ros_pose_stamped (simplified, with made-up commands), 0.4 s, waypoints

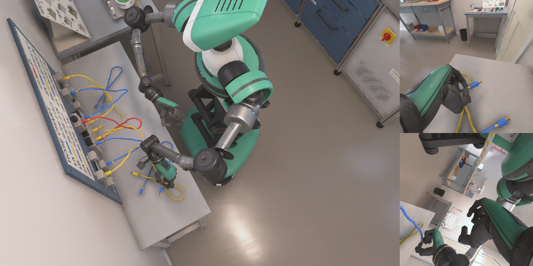R 316 106 982, 36 89 -29, -93 38 0, 15, tips 18 26 106, 17 68 108, 7 43 74, -10 40 66, -21 39 60. L 468 282 854, 43 26 -87, 60 -80 5, 0, tips 17 -40 105, 19 -53 107, 6 -45 63, -10 -43 56, -22 -42 51. Base. Camera 428 619 2209, -15 -33 -93, -88 47 -2
right_pose: {position: {x: 0.3164, y: 0.1063, z: 0.9824}, orientation: {x: -0.447, y: 0.666, z: 0.333, w: 0.495}}
right_gripper: {position: 0.0145}
right_thumb: {thumb_x: 0.0177, thumb_y: 0.0262, thumb_z: 0.1062}
right_index: {index_x: 0.0173, index_y: 0.0679, index_z: 0.1077}
right_middle: {middle_x: 0.0066, middle_y: 0.0434, middle_z: 0.0742}
right_ring: {ring_x: -0.0095, ring_y: 0.0400, ring_z: 0.0662}
right_little: {little_x: -0.0210, little_y: 0.0388, little_z: 0.0599}
left_pose: {position: {x: 0.4684, y: 0.2824, z: 0.8541}, orientation: {x: -0.914, y: -0.312, z: -0.253, w: 0.057}}
left_gripper: {position: 0.0000}
left_thumb: {thumb_x: 0.0165, thumb_y: -0.0401, thumb_z: 0.1052}
left_index: {index_x: 0.0189, index_y: -0.0534, index_z: 0.1075}
left_middle: {middle_x: 0.0064, middle_y: -0.0449, middle_z: 0.0629}
left_ring: {ring_x: -0.0104, ring_y: -0.0425, ring_z: 0.0560}
left_little: {little_x: -0.0218, little_y: -0.0415, little_z: 0.0510}
base: {forward: 0.0000, left: 0.0000, turn_left: 0.000}

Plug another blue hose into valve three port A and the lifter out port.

right_pose: {position: {x: 0.3196, y: 0.1038, z: 0.9894}, orientation: {x: -0.447, y: 0.666, z: 0.333, w: 0.495}}
right_gripper: {position: 0.0140}
right_thumb: {thumb_x: 0.0177, thumb_y: 0.0269, thumb_z: 0.1063}
right_index: {index_x: 0.0174, index_y: 0.0669, index_z: 0.1078}
right_middle: {middle_x: 0.0066, middle_y: 0.0439, middle_z: 0.0734}
right_ring: {ring_x: -0.0096, ring_y: 0.0400, ring_z: 0.0659}
right_little: {little_x: -0.0208, little_y: 0.0387, little_z: 0.0600}
left_pose: {position: {x: 0.4659, y: 0.2524, z: 0.9369}, orientation: {x: -0.928, y: -0.221, z: -0.299, w: -0.019}}
left_gripper: {position: 0.0006}
left_thumb: {thumb_x: 0.0206, thumb_y: -0.0604, thumb_z: 0.0910}
left_index: {index_x: 0.0230, index_y: -0.0344, index_z: 0.0924}
left_middle: {middle_x: 0.0064, middle_y: -0.0450, middle_z: 0.0629}
left_ring: {ring_x: -0.0107, ring_y: -0.0424, ring_z: 0.0558}
left_little: {little_x: -0.0211, little_y: -0.0407, little_z: 0.0517}
base: {forward: 0.0006, left: -0.0001, turn_left: -0.001}
